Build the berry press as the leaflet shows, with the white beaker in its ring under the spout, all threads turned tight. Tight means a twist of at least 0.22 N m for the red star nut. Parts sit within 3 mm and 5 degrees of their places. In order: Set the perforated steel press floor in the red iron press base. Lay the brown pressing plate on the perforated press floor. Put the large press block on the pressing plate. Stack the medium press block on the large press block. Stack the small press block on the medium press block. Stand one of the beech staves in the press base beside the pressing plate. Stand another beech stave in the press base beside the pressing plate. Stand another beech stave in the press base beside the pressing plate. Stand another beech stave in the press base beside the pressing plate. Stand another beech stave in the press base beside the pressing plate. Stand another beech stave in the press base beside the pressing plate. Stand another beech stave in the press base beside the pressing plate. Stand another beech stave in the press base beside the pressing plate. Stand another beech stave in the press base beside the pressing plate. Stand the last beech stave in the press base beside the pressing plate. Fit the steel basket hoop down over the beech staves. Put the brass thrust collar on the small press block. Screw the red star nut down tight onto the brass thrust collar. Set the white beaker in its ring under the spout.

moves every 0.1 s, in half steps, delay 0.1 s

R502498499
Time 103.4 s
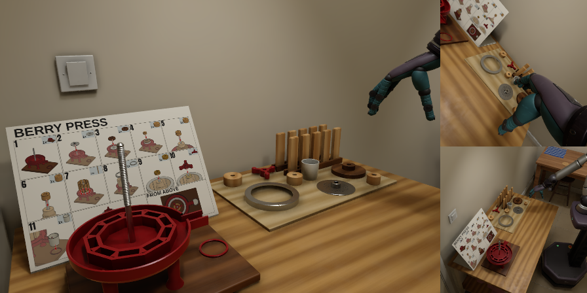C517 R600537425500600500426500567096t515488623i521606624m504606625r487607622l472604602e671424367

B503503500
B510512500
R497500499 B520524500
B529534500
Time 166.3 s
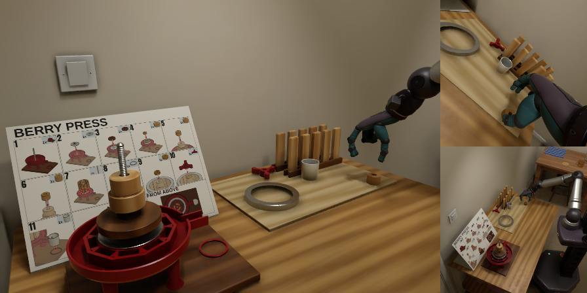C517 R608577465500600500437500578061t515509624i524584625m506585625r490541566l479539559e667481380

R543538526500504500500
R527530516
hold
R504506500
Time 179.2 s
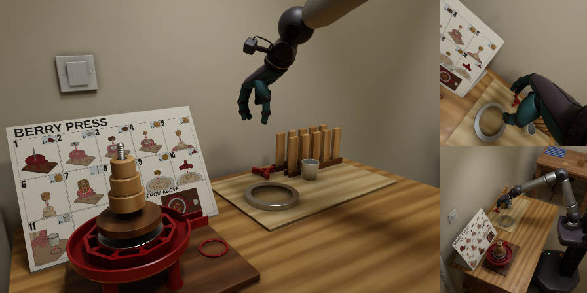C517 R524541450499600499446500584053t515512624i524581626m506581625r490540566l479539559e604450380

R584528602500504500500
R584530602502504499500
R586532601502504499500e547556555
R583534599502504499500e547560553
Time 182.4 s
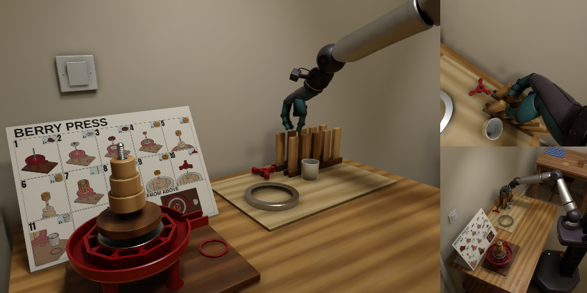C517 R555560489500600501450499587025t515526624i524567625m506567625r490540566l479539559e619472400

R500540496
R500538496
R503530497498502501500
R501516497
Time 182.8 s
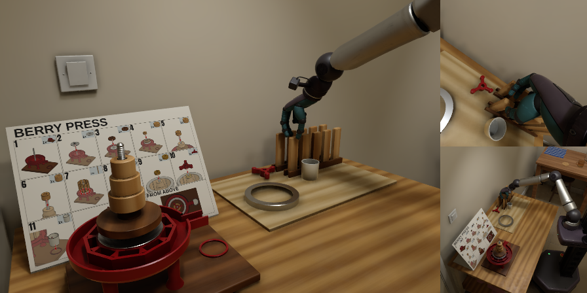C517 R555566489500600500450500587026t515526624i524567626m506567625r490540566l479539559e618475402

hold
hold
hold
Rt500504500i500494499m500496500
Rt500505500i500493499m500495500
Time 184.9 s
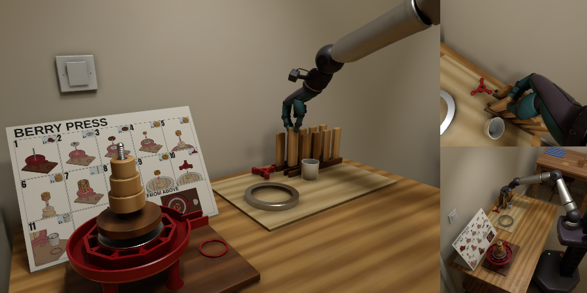C517 R554556487500600499451500587007t515535624i523557625m506557625r490540559l479540554e617468398

R424444420500508500500
R415450411500508500500
R412456408500508500500r499501499l500501499
R414460408500508500500e438450447
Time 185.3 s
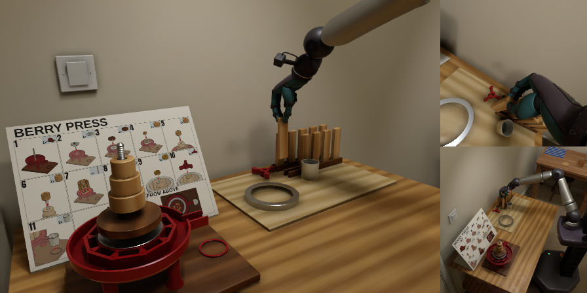C517 R540547473500600500455500589007t515535624i523557625m506557625r491541558l479541552e607456388

R411464407500508500500e441458448
R413466406500508500500r500501499l500501499e442464450
R411468407500508500500e442470450
R411470407500506500500e443476453
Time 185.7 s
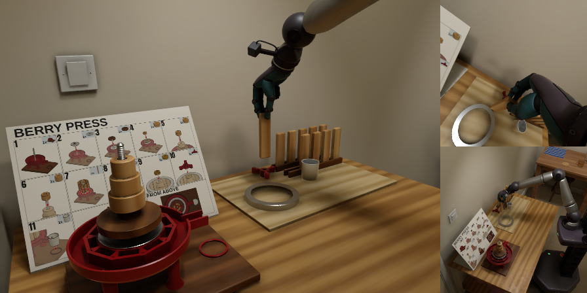C517 R524541457500600500460500591007t515535624i523557625m506557625r490542557l478542551e597449379

R411472407499506498500e445482457
R410476405499508498500e447488461
R410476405500508500500e448492464
R410478405500508500500e447498467
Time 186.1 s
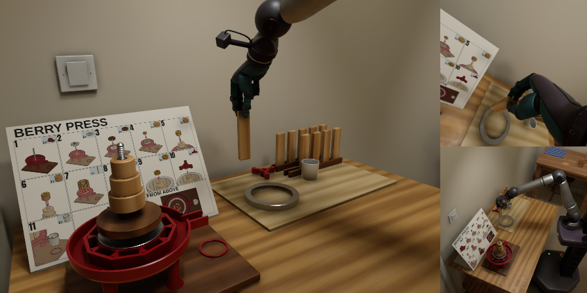C517 R506536439500600499464501593007t515535624i523557625m506557625r490542556l478542551e587447371

R411478407500508500500e446502470
R411480407500508500500e445506472
R410482405500508500500e443510476
R410484405500508500500e441514477
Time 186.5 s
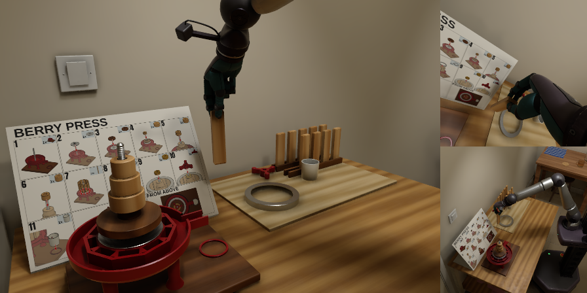C517 R492533424500600500468500595007t515535624i523557625m506557625r490542556l478542551e578447366

R410486405500508500500e437520478
R410488405500508500500e435524477
R410490405500508500500e429530475
R410494405500508500500e426534472
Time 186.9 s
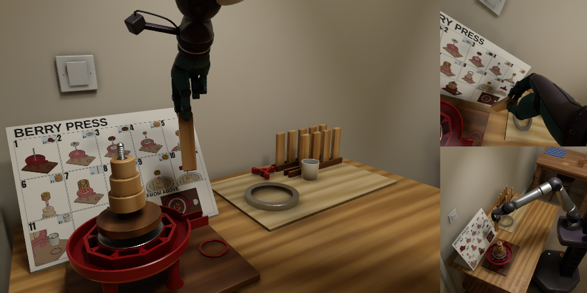C517 R475530407500600500473500596007t515535624i523557625m506557625r490542556l478542551e566451362

R414498408500508500500e424542469
R421504415501508502500t501517493r500501499e427544470
R434512427501506502500
R452524449501504502500
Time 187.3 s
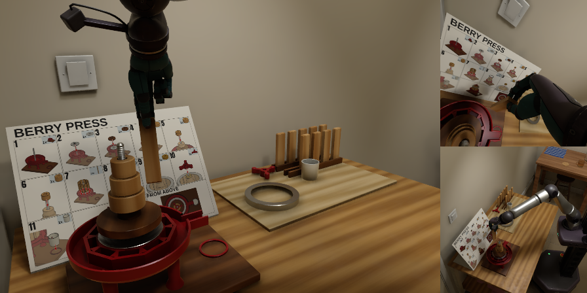C517 R458531390500600500479500598007t515535624i523557625m506557625r490543556l478542551e553458357

R473534470500502500500
R490538487
R497534495
R502520499
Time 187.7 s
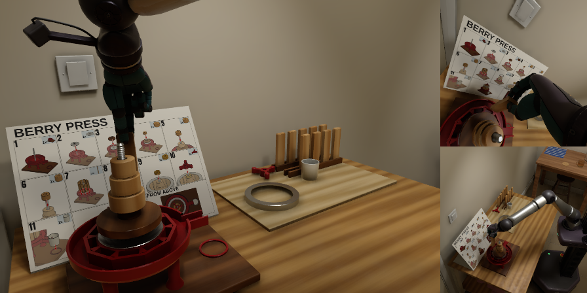C517 R454537386500600500480500598007t515535623i523557625m506557625r490543556l478542551e549462355

hold
R504502500
hold
hold
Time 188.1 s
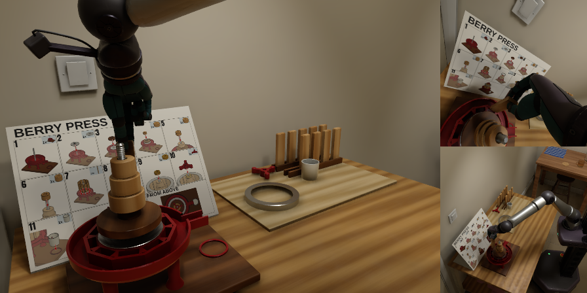C517 R454539386500600500479500598007t515535623i523557625m506557625r490543556l478542551e548462355

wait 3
R505498502
R506498504
hold
hold
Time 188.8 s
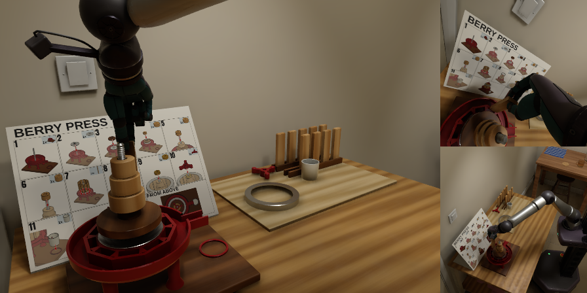C517 R455539386500600500479500598007t515535623i523557625m506557625r490543556l478542551e549462355

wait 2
R503498497501500502500
R505498491502500504500
R505498487503500505500
R504500485
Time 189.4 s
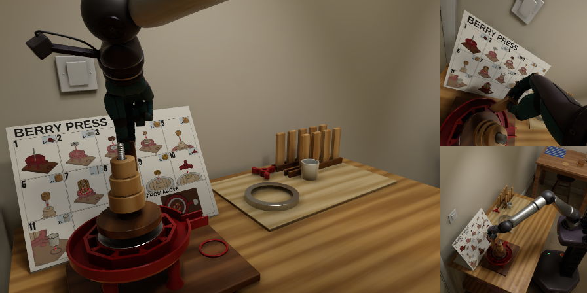C517 R455539385499600501480499598007t515535623i523557625m506557625r490543556l478542551e549461355

R503502488502498504500
R504506494
R504510498
R504512498
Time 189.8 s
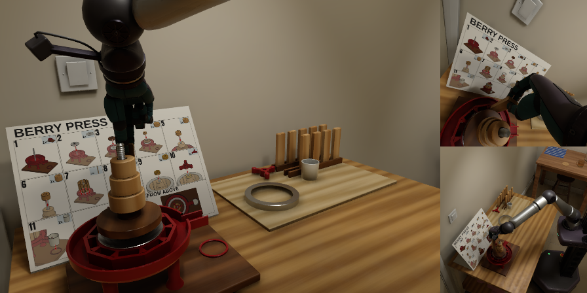C517 R455540384497600502479498598007t515535623i523557625m506557625r490543556l478542551e549461354

R502512499
R502512499
R503512501t500517494i498490496
R504512500
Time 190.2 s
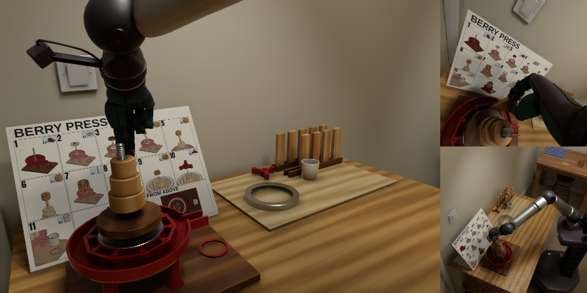C517 R455543384497600502479498598007t515535623i523557625m506557625r490543556l478542551e549461354

R504512500
R504512500
R503512501
R503510501
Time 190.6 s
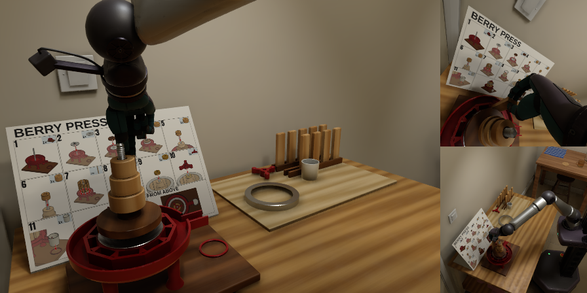C517 R455545384497600502479498598007t514535624i523557625m506557625r490543556l478542551e548462354

R502506499
hold
hold
R503498501
hold
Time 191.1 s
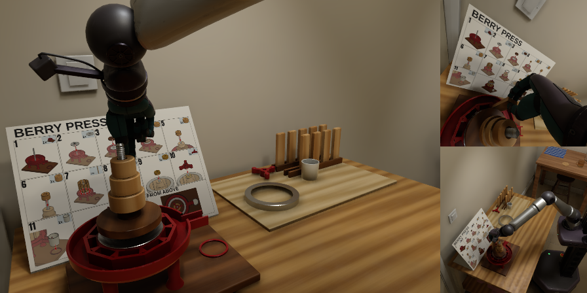C517 R455546384497600502479498598007t514535624i523557625m506557625r490543556l478542551e548462354

Rt502517494
R504498500
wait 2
R503500501t501509497i500495498m500496498
R503498501t499500500i500499500m500499500
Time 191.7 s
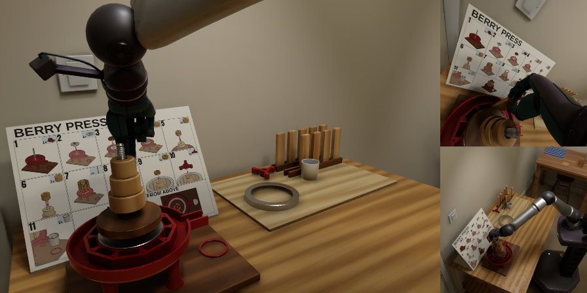C517 R455546384497600502479498598007t514535624i523557625m506557625r490543556l478542551e548462354

R503486501t500498500i500502500m500502500
R505472502t500496500i500504500m500504500
R514458511t500493500i500509500m500509500r500499502l500499501
R529454524t501493500m500509500r500498506l501497503
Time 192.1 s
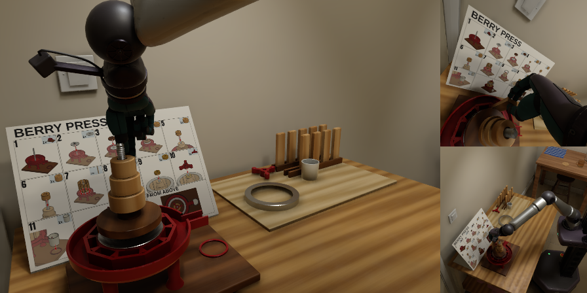C517 R455543384497600502479498598013t514532624i523560625m506560625r490543556l478542551e549461354

R549460546500496500500t501496500m500506500r500499504l500498504
R570468567500494500500r500497504l501498506
R586478582500492500500r500499505
R592486590500492500500i500501500l501500504e572462533
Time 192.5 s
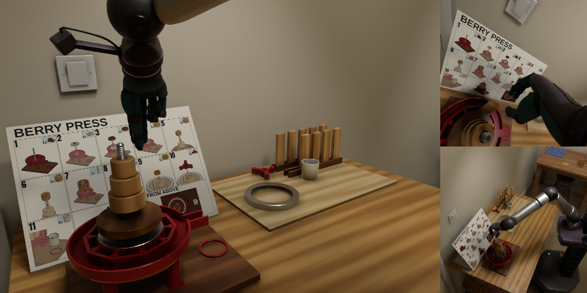C517 R466536395497600502476498597025t515527624i523566625m506567625r490539562l479539557e559453357

R595492591499492498500l500500502
R595498591499494498500r500500502l500500502
R595500591499494498500r500500501
R595502591500494500500
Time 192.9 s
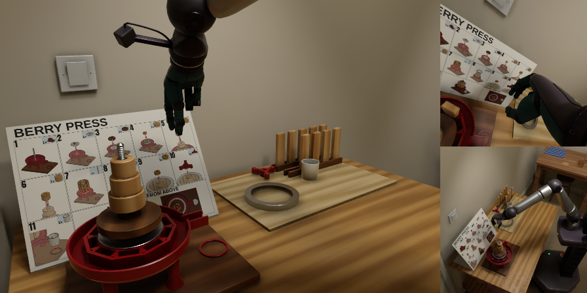C517 R480536409498600501472498596026t515527624i523567625m506567625r490540565l479539559e571448362

R595504593500492500500
R596508590500492500500e559488528
R595508591500494500500
R595510591500494500500
